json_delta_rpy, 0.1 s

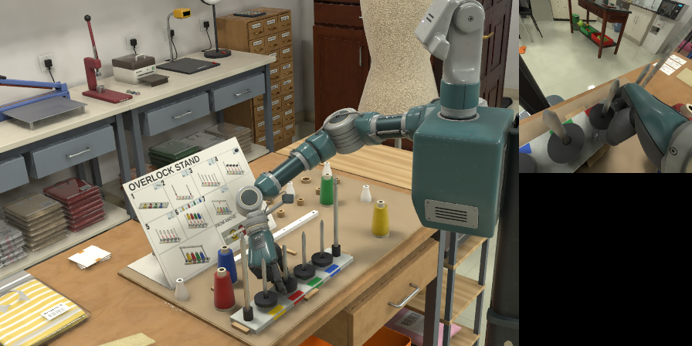R 433 60 55, -39 -13 -91, -35 94 1, 38, tips 17 11 124, 15 84 125, 6 45 63, -11 43 56, -22 42 51. Base. Camera -174 1250 941, 44 -80 -40, -89 -46 -6

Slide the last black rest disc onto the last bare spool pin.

{"arm": {"grip": 0.48, "middle": {"middle_x": 0.0, "middle_y": 0.0, "middle_z": 2.0}, "ring": {"ring_x": 1.0, "ring_y": -1.0, "ring_z": 1.0}, "little": {"little_x": -1.0, "little_y": 1.0, "little_z": 1.0}}}
